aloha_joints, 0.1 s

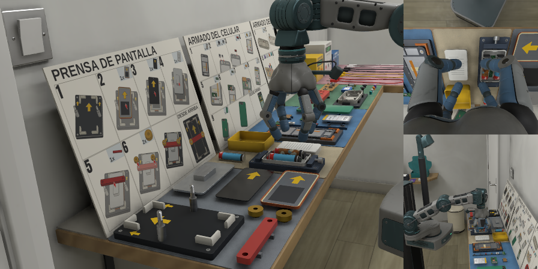R joints 107 -128 56 34 -68 90 20, 433 74 68, 0 0 -100, 37 93 0, 62, tips 0 -40 157, 41 0 158, 0 41 158, -41 0 157. Torso joints 516. Camera -220 836 379, 76 -58 -30, -62 -78 -8
[1.868, -2.228, 0.972, 0.598, -1.186, 1.571, 0.353, 0.39, 0.000, -0.040, 0.157, 0.041, 0.000, 0.158, 0.000, 0.041, 0.158, -0.041, 0.000, 0.157, 0.516]

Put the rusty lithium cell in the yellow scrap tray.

[1.851, -2.282, 0.973, 0.598, -1.160, 1.570, 0.398, 0.26, 0.000, -0.029, 0.157, 0.029, 0.000, 0.157, 0.000, 0.029, 0.158, -0.030, 0.000, 0.157, 0.516]
